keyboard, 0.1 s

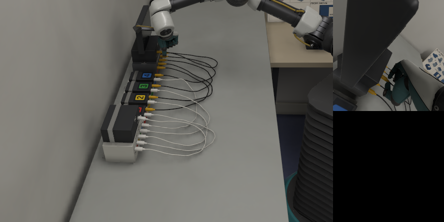R -75 869 1498, -1 100 5, 10 -5 99, 3, tips 17 34 107, 18 60 107, 7 44 72, -10 41 63, -21 39 57. Base. Camera 1815, -5 62 79, 100 8 0

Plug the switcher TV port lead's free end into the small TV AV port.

> d1 z4 thumb 0 1 -1 middle 0 -1 1 ring 0 0 1
